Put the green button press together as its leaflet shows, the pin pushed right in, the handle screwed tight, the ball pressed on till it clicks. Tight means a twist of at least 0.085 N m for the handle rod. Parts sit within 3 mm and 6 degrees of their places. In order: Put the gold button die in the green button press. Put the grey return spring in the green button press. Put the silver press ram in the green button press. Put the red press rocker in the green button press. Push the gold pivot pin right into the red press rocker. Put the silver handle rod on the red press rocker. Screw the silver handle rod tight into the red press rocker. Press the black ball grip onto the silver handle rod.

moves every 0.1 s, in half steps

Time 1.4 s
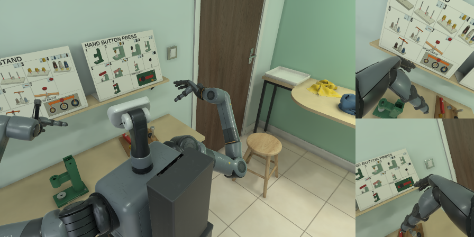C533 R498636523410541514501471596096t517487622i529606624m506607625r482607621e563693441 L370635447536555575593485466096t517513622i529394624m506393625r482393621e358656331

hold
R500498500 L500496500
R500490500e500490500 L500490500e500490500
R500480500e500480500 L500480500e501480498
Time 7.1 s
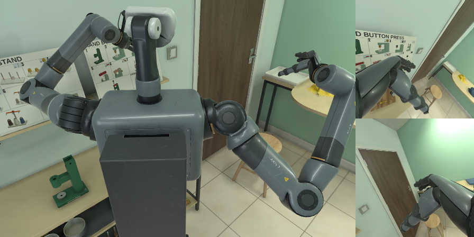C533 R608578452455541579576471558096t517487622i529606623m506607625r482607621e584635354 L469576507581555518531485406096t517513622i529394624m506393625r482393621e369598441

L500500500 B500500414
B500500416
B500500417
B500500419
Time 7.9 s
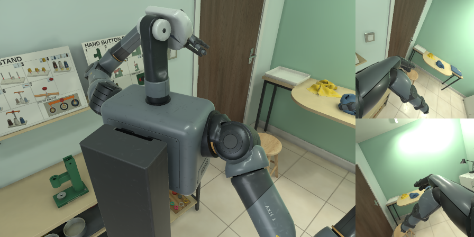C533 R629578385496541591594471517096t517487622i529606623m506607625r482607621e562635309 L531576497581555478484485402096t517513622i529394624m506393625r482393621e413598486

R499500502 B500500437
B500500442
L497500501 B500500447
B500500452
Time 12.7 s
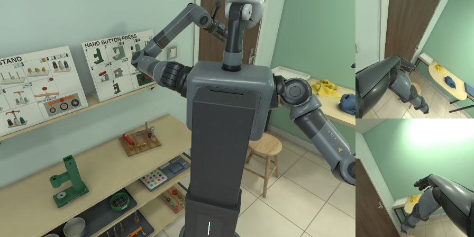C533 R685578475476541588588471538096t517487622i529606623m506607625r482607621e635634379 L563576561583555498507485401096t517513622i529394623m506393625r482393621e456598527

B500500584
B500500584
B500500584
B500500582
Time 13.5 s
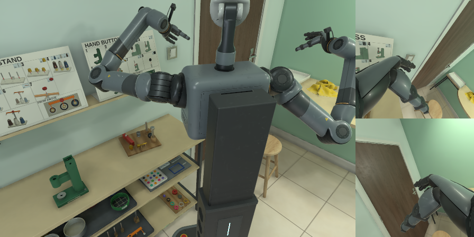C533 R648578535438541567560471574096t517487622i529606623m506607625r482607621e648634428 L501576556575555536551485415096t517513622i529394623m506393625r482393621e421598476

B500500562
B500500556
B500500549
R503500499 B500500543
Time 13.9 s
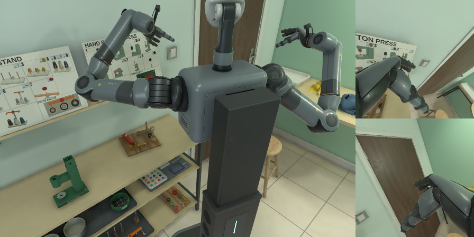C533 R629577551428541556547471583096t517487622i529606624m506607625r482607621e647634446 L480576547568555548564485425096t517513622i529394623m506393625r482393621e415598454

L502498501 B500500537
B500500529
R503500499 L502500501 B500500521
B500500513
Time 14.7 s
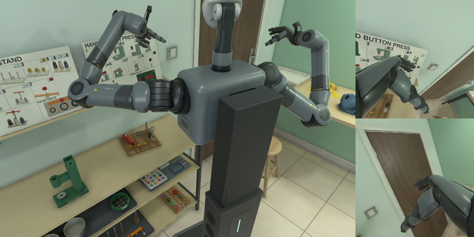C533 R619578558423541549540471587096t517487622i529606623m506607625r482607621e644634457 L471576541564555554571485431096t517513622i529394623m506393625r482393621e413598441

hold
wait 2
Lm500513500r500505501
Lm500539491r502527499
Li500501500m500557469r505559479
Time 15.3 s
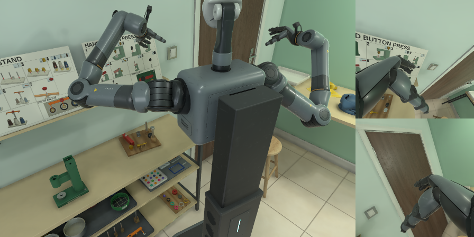C533 R619578558423541549540471587096t517487622i529606623m506607625r482607621e644634457 L471576541564555554571485431095t517513622i529394623m506409624r483401622e413598441

Lm500547455r504559453
Lm500524460r502537449
hold
hold
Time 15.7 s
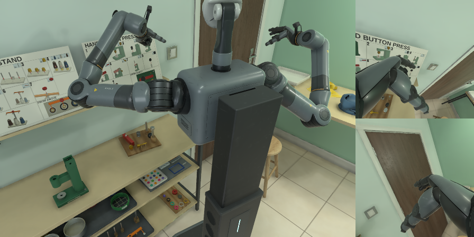C533 R619578558423541549540471587096t517487622i529606623m506607625r482607621e644634457 L471576541564555554571485431071t517513622i529395624m506456577r487460571e413598441

Lr500500496
hold
L504504500500500496500
L512514499498502486500
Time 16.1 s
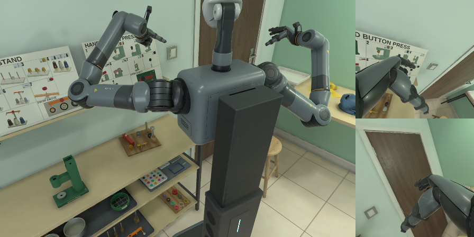C533 R619578558423541549540471587096t517487622i529606623m506607625r482607621e644634457 L472577541565554553570483431071t517513622i529395624m506456575r487460567e413598441

L522524499494504475500
L531532499490504463500e503530497
L540538498487504450500e505540494
L546540495483504440500e507552490
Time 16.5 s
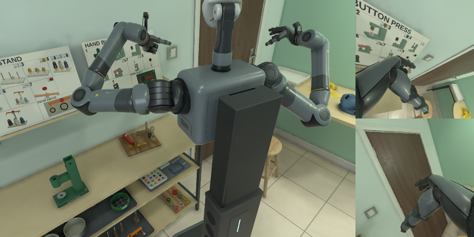C533 R619577558423541549540471587096t517487622i529606623m506607625r482607621e645634457 L480583541581534548559457431071t517513622i529395624m506456575r487460567e414605440

L548540491478504427500e512564488
L545538487473500415500e517574481
L539534487466498406500e524580476
L531530485461494397500e530584467
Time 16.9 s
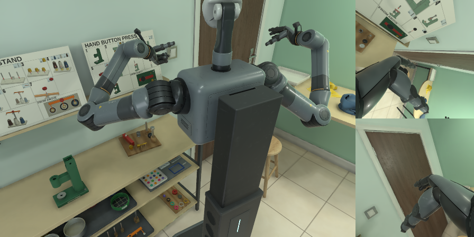C533 R619578558423541549540471587096t517487622i529606624m506607625r482607621e644634457 L490590538588486546516417446071t517513622i529395624m506456575r487460567e418620437

L517526486454492389500e537588457
L500524489449490380500e545588450
L478528495442486375500e553586441
L460538497438484371500e564584432
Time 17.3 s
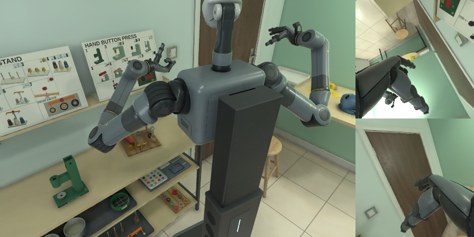C533 R619578558423541549540471587096t517487622i529606623m506607625r482607621e645634457 L486594537546445569439423479071t517513622i529395624m506456575r487460567e427639426

L444550499436484366500e573576426
L431568497435484363500e580568420
L422588493434482360500
L420606488437480362500
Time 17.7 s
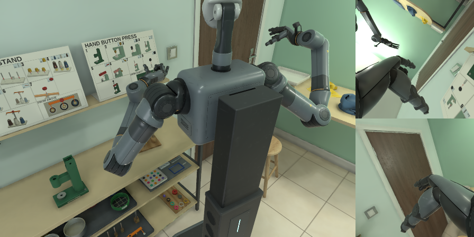C533 R619578558423541549540471587096t517487622i529606623m506607625r482607621e644634457 L469612537485472595401508487071t517513622i529395624m506456575r487460567e443653409

L425624477441478364500
L434636466445476365500
L446640454450474372500
L461640445456472379500
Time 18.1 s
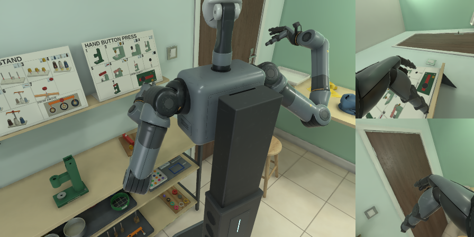C533 R619578558423541549540471587096t517487622i529606623m506607625r482607621e644634457 L455644528471536589453575454071t517513622i529395624m506456575r487460567e463658391

L475636438462472386500
L488626435466472397500
L498612436470472407500
L506596439474472420500
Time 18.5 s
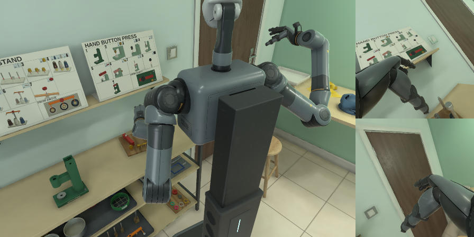C533 R619578558423541549540471587096t517487622i529606623m506607625r482607621e645634457 L454671513497570572525570433071t517513622i529395624m506456575r487460567e481655379

L510580443478474433500e558480469
L513564451483478446500e542480475
L512548464488484459500e532484482
L509534475491488472500e525490489
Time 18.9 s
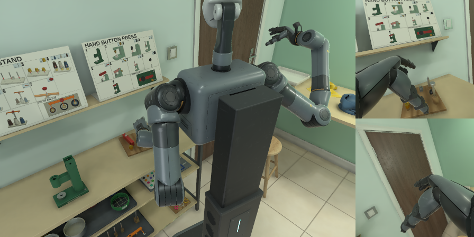C533 R619578558423541549540471587096t517487622i529606623m506607625r482607621e644634457 L457684503514575564558546433071t517513622i529395624m506456575r487460567e492651373

L504516486494494484500e513496495
L501506494e503498497
hold
L500500500
hold
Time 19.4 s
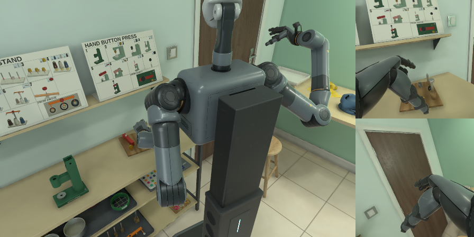C533 R619578558423541549540471587096t517487622i529606623m506607625r482607621e644634457 L457686502516576563561542433071t517513622i529395624m506456575r487460567e494650373

L495504502499498497500t500497501i499508502
L477518507499496488500t500492502i499514502
L459532512496494479500t500488502i499515501
L450538515496494474500t500490501i499511500
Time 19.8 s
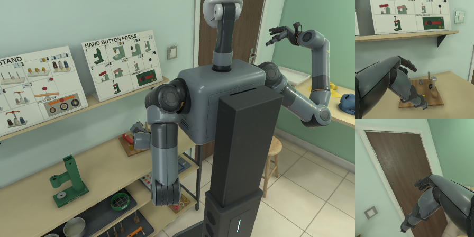C533 R620578558423541549540471587096t517487622i529606623m506607625r482607621e644634457 L452690504523575563567534435054t517503624i528410625m506456575r487460567e489652375

L448538514496494474500t500489500i499510500
L449538512494494473500t500490500i499511500
L450538513494494475500t500490500i499511500
L450538513495492476500t500490500i499511500
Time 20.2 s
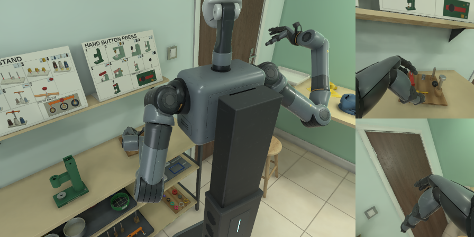C533 R619578558423541549540471587096t517487622i529606623m506607625r482607621e644634457 L441699506534571561576518437036t517492624i526422625m506456575r487460567e475654379

L452538514496492474500t500491500i500505500
L452540514494494473500t500492500i500506500
L450540515494494475500t500492500
L450540513495494476500t500501500i500502500
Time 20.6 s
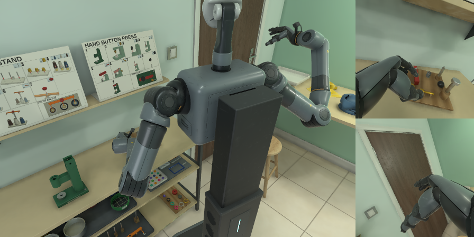C533 R619578558423541549540471587096t517487622i529606623m506607625r482607621e644634457 L431707510545565561581500441023t517482624i526429625m506456575r487460567e462654384

L452538514496494474500t500492498i499511497m500500499r500499499
L450538513494492473500t500498500i500501500m500501500r500499500
L456540515495492478500t500495499i500503499e437480537
L478542519496494485500t500489498i499508498m500500498r500500498e463494538
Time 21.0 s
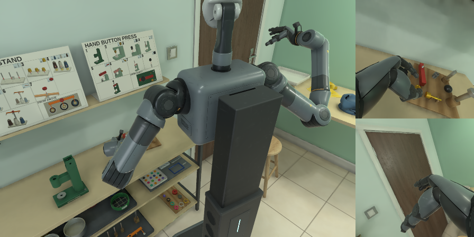C533 R619577558423541549540471587096t517487622i529606623m506607625r482607621e644634457 L422716513552558562582484445017t517478623i525434624m506457575r487459567e447650392

L497540521497498492500t499499500i500497500m500499500r500501500e491510535
L507524514t500501501e504512521
Lm500500501r500500501
hold
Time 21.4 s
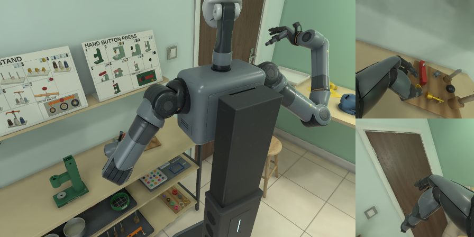C533 R619578558423541549540471587096t517487622i529606624m506607625r482607621e644634456 L422720515554557562582482446018t517477624i526431624m506456575r487460566e446651397

hold
hold
L500504500
L504522502500498500500
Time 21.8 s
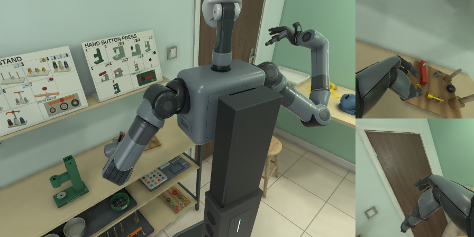C533 R619578558423541549540471587096t517487622i529606624m506607625r482607621e644634457 L422721515554558562582482446018t517477624i526430624m506456575r487460566e446651397

L508538501500496500500
L510540507
L511532514
L511520514
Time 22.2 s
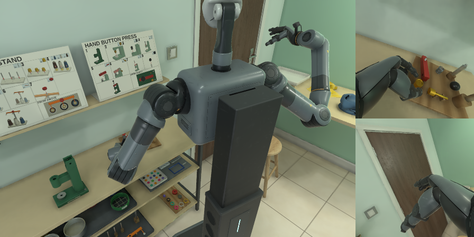C533 R619578558423541549540471587096t517487622i529606624m506607625r482607621e644634457 L425729517553557563583482447018t517477624i526430624m506456575r487460566e449654401

L509512509
hold
hold
hold
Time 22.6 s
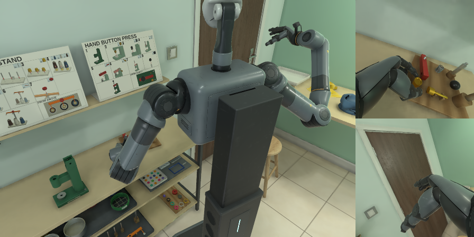C533 R619578558423541549540471587096t517487622i529606623m506607625r482607621e644634456 L426730518553558563583482447018t517477624i526430624m506456575r487460566e450655402

Lt500495500i500501501
Lt500493500i500503501
Li500504500
L500502500t500494500i500507500
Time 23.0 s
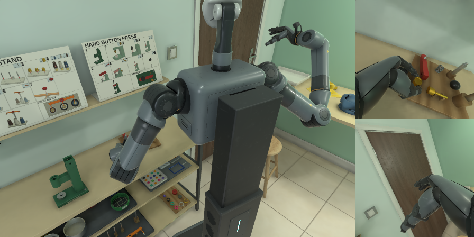C533 R619578558423541549540471587096t517487622i529606623m506607625r482607621e644634457 L426730518553558563583482447011t517472624i525433625m506456575r487460566e450655402

Lt500500499i500507500
Lt500499500i500501500
Lt500494498i499504498
Lt501488497i499508497m500500497r500500497
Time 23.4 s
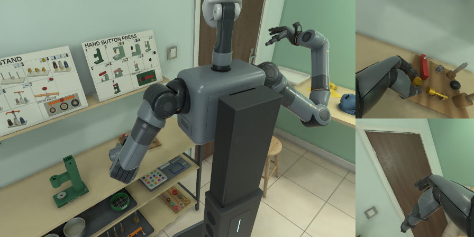C533 R619578558423541549540471587096t517487622i529606623m506607625r482607621e644634457 L426730518553558563583482447009t517472624i525436625m506456575r487460566e450655402

Lt501485496i499511496
Lt501487497m500500497r500500497
Lm500500497r500500497
Lt502488497m500500497r500500497
Lm500500497r500500497
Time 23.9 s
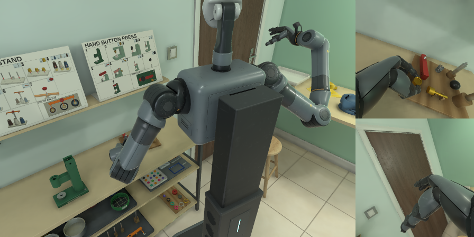C533 R619578558423541549540471587096t517487622i529606624m506607625r482607621e644634456 L426730518553557563583482447008t516470624i525436625m506456570r487460562e450655402

L498496499m500500497r500500497
L498482499
L499464497m500500497r500499497
L504448482500494500500
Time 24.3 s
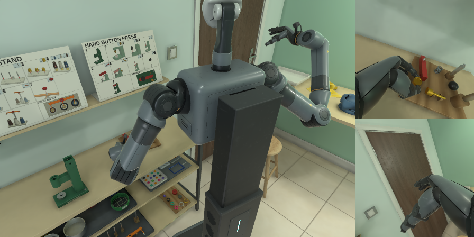C533 R619578558423541549540471587096t517487622i529606623m506607625r482607621e644634456 L425726518553558563583482447008t516470623i525436625m506456567r487459559e451655400

L509442460500488500500t503488497m500500497
L514456430500482500500m500499498r500499499
L520474408500476500500
L520484397502472501500
